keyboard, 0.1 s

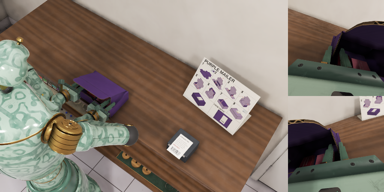R -146 1397 891, 60 25 76, 77 6 -63, 19. L -307 1401 1016, 58 27 77, 81 -8 -58, 26. Base. Camera 1493, 2 83 56, 100 -2 0

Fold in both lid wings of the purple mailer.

R> z13 L> z10
